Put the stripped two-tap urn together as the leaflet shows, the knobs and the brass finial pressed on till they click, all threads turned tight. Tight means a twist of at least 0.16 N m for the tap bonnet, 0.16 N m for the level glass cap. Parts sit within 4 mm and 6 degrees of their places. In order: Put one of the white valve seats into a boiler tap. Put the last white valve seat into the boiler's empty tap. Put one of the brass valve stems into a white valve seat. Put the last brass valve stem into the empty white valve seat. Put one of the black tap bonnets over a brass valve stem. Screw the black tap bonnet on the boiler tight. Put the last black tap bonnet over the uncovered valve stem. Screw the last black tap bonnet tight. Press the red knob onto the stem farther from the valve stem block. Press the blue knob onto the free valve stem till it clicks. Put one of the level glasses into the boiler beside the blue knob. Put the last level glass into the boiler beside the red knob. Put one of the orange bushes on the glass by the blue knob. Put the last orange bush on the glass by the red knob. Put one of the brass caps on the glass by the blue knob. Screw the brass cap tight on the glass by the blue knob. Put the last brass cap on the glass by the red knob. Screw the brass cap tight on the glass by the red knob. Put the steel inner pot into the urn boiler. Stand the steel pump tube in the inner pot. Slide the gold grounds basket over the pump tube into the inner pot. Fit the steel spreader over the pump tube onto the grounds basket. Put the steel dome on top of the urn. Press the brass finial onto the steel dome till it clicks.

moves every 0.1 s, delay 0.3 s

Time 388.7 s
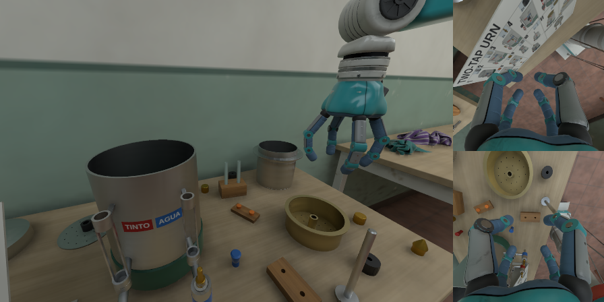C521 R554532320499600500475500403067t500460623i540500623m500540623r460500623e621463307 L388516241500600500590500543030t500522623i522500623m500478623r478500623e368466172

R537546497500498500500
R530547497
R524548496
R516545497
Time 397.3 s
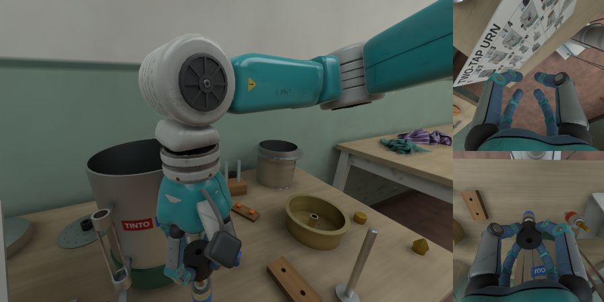C521 R493554293500600500407500537034t500477623i524500623m500524623r477500623e555497330 L390516242500600500590500543030t500522623i522500623m500478623r478500623e370466172

R500505500m502485494
R501505499m502485494
R501504499m502485494
R500504499m502485494
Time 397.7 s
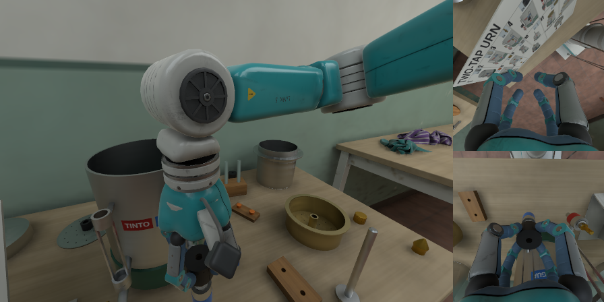C521 R494556293501600500407500537034t500477623i524500623m500524623r477500623e555498329 L390516242500600500590500543030t500522623i522500623m500478623r478500623e370466172

R500504500m502485494
R500503500m502485494
R501502500m502485494
R501502499m502485494
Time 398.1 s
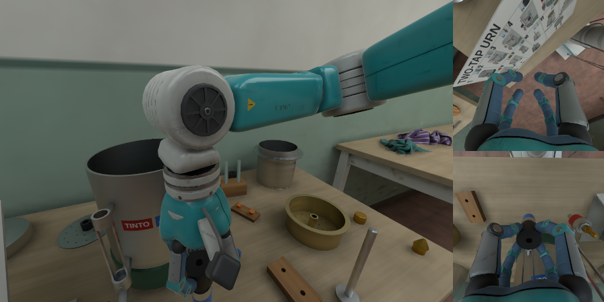C521 R493559293500600500407500537034t500477623i524500623m500524623r477500623e555500329 L390516242500600500590500543030t500522623i522500623m500478623r478500623e370466172

R500502499m502485494
R500502499m502485494
R501502499m502485494
R501502499m502485494
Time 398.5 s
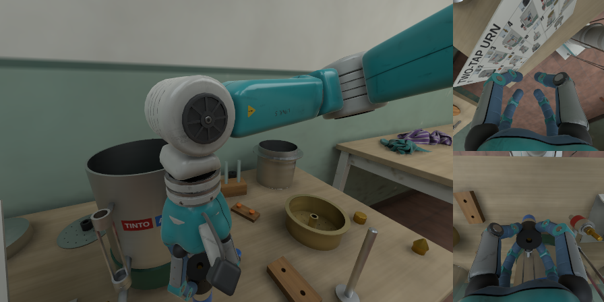C521 R494560293500600500407500537034t500477623i524500623m500524623r477500623e555501329 L390516242500600500590500543030t500522623i522500623m500478623r478500623e370466172

R500502500m502485494
R500502500m502485494
R500502499m502485494
R500502499m502485494
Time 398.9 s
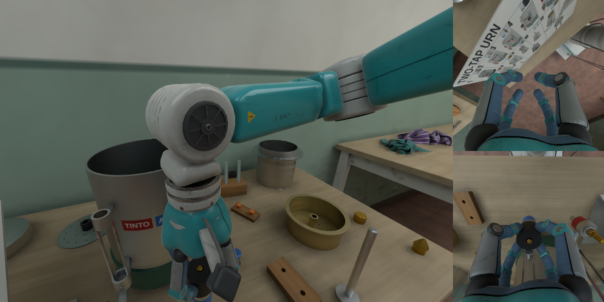C521 R494562292501600500407500537034t500477623i524500623m500524623r477500623e555502329 L390516242500600500590500543030t500522623i522500623m500478623r478500623e370466172

R500502499m502485494
R500502500m502485494
R500499500t500512495i483500493m502483493r515500494
Rm502483493
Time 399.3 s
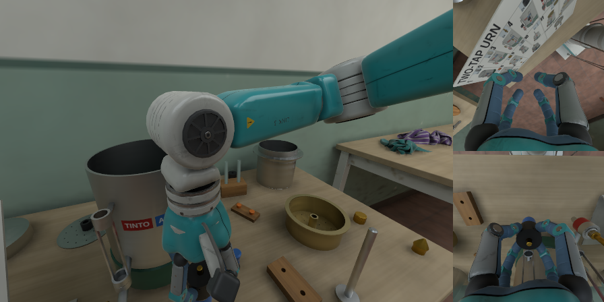C521 R494563292501600500407500537034t500477623i524500623m500524623r477500623e555502328 L390516242500600500590500543030t500522623i522500623m500478623r478500623e370466172

Ri482500492m502482492r516500493
Rm502483493
Rm502483493
Rm502483493
R500499499500502500500t500514494i481500491m502481491r517500492
R500499499500511500500i480500491m502480491r518500492
R500499500500523500500t500512495i483500493m502483493r515500494
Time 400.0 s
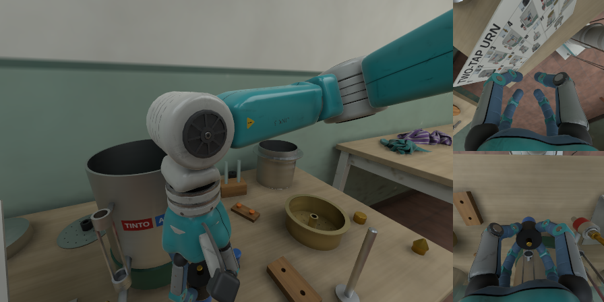C521 R494563293500600500407500537034t500477623i524500623m500524623r477500622e555502328 L390516242500600500590500543030t500522623i522500623m500478623r478500623e370466173

R500499500500534500500t500510496i486500494m502486495r512500495
R500500500500542500500t500511496i485500494m502485494r513500495
R500500500500545500500m502486494r512500495
R500500500500546500500t500512495i484500493m502484493r514500494
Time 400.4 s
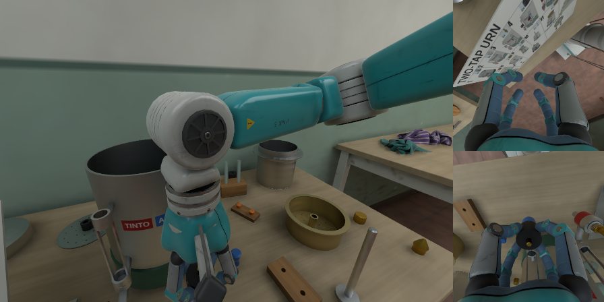C521 R494563292501600500415500553033t500477623i524500623m500524623r477500622e556504328 L390516242500600500590500543030t500522623i522500623m500478623r478500623e370466172

R500500500500547500500t500513494i482500492m502482492r516500493
R500499500500547500500t500515494i480500491m502480492r518500492
R500499500500547500500m502480492
R500500500500547500500m502480492
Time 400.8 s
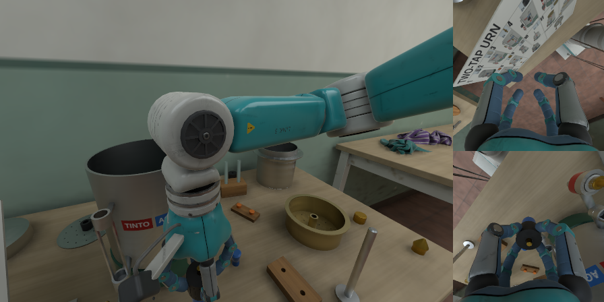C521 R492563291500600500466500594034t500477623i524500623m500524623r477500622e556509325 L388516241500600500590500543030t500522623i522500623m500478623r478500623e368466172

R501500500500547500500t500515493m502480491
R501500500500547499500t500513494i482500492m502482492r517500493
R501500500500547499500t500514493i480500491m502480491r518500492
R501500500500545500500m502480491
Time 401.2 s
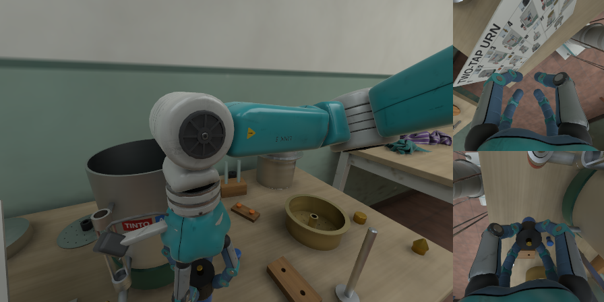C521 R493564292500600500536500593033t500478623i523500623m500524623r477500622e558515323 L390516242500600500590500543030t500522623i522500623m500478623r478500623e370466173

R501500500500541500500m502480491
R501499500500531499500m502480491
R501500500500522499500m502480491
R501500500501516500500m502480491
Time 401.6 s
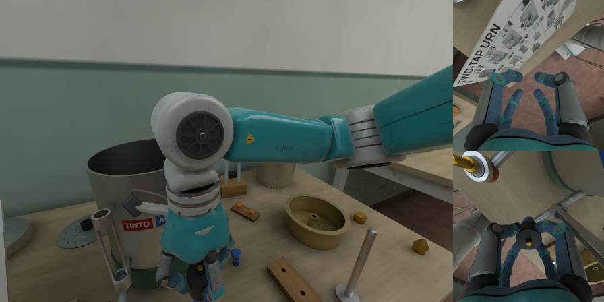C521 R493564292500600500588500547033t500477623i523500623m500524623r477500622e560522319 L390516242500600500590500543030t500522623i522500623m500478623r478500623e370466173

R501500500501512500500m502480491
R501500500500506500500m502480491
Rm502480491
R501500500500500500500m502480491
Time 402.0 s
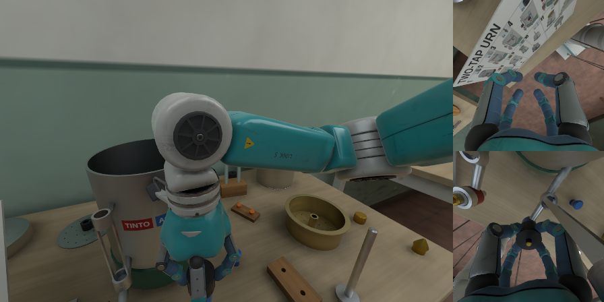C521 R493564292500600500599500511033t500477623i523500623m500524623r477500622e560525316 L390516242500600500590500543030t500522623i522500623m500478623r478500623e370466173

Rm502480491
R500499500m502480491
Rm502480491
Rm502480491
Rm502480491
Rt500514494i481500491m502481491
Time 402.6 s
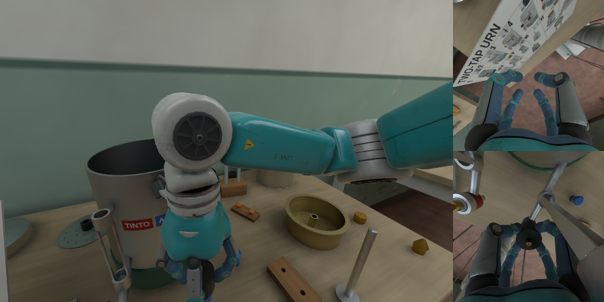C521 R493564292500600500600500505033t500477623i523500623m500524623r477500622e559526316 L390516242500600500590500543030t500522623i522500623m500478623r478500623e370466173

Rt500507498i491500497m501491497r509500497
Rt500499500i500500501m500500501r500500501
Rt500498500i502500500m500501500r498500500
Rt500497500i503500500m500502500r497500500
Rt500497499i503500499m500503499r497500499
R501499499t500497500i503500500m500503500r497500500
Rm500502500r498500500
Rt500498500i502500500
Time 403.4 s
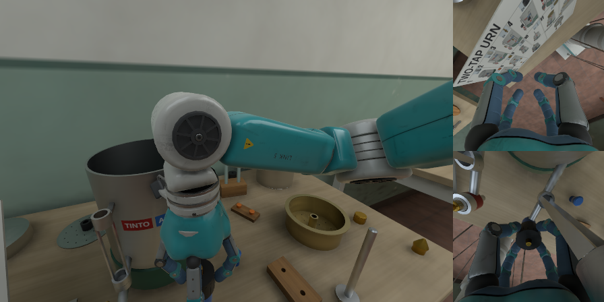C521 R493564293500600500600500506039t500474623i526500623m500526623r474500623e559526316 L390516242500600500590500543030t500522623i522500623m500478623r478500623e370466172

R500499499500496500500e500495504
R500500500500489500500e500487510
R500500500500478500500e498474518
R501499499500467500500e497471519
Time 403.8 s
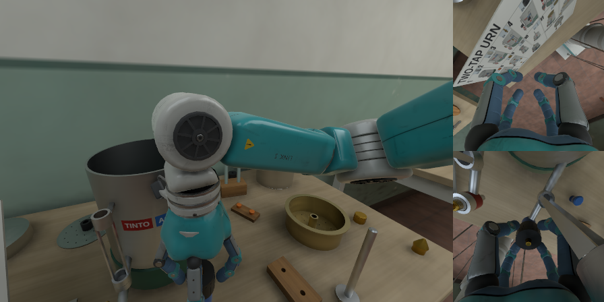C521 R494564292500600500600500506044t500472623i529500623m500528623r472500623e559526316 L390516242500600500590500543030t500522623i522500623m500478623r478500623e370466172

R500498500500456500500
R500498500500447500500
R500498500499444501500
R501499499499443500500
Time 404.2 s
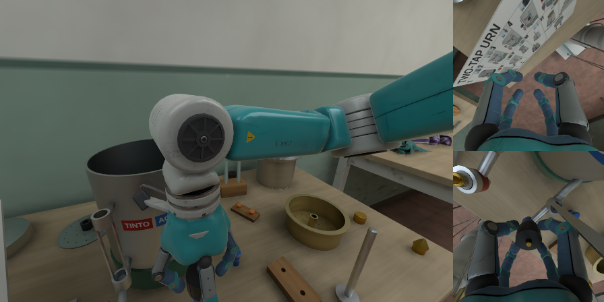C521 R494564292501600500589499545044t500471623i529500623m500529623r472500623e558517322 L390516242500600500590500543030t500522623i522500623m500478623r478500623e370466173

R501499499500442500500
R500499500500442501500
R500499500500442501500
R501498499500442500500
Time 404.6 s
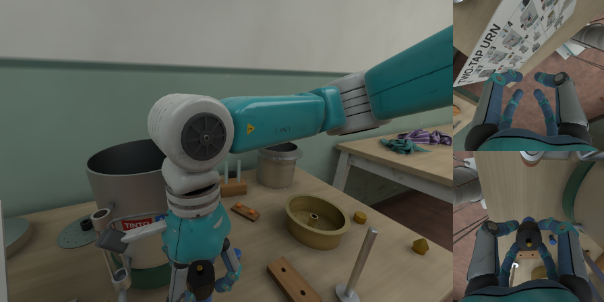C521 R494564292501600500525500597044t500471623i529500623m500529623r472500623e557508326 L390516242500600500590500543030t500522623i522500623m500478623r478500623e370466172

R500498500500443500500m500501500
R500499500500442500500
R501499499500443500500
R501499499500445500500
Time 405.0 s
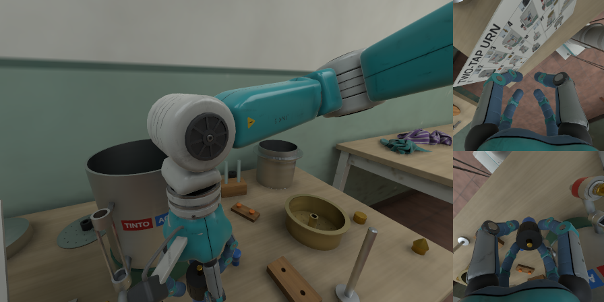C521 R494564292500600500442500581044t500471623i529500623m500528623r472500623e554500329 L390516242500600500590500543030t500522623i522500623m500478623r478500623e370466172

R500499499500454500500
R500498500500471500500
R500498500500483500500
R501499499500489500500
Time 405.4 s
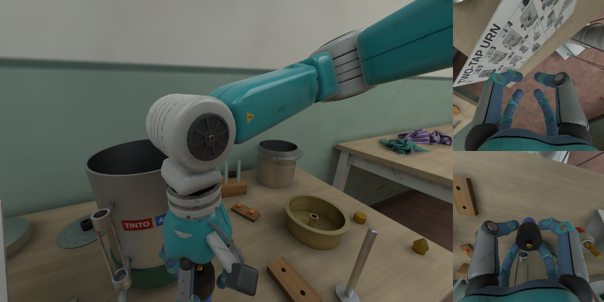C521 R494564292500600500401500510045t500471623i529500623m500529623r472500623e552493330 L390516242500600500590500543030t500522623i522500623m500478623r478500623e370466172

R500499499500494500500
hold
hold
Ri499500500m500499500
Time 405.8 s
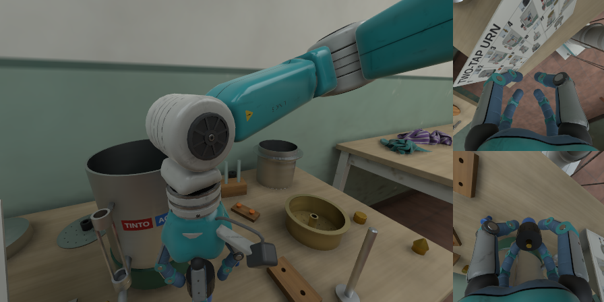C521 R494564292500600500401500485045t500471623i529500623m500529623r472500623e551490331 L390516242500600500590500543030t500522623i522500623m500478623r478500623e370466172

Rt500504500i495500500m500495500r504500500
hold
Rt500504500i495500500m500495500r504500500
R501499499t500504500i495500500m500495500r504500500
Rt500504500i499500500m500499500r499500500
Rt500503499i494500498m500493497r506500498
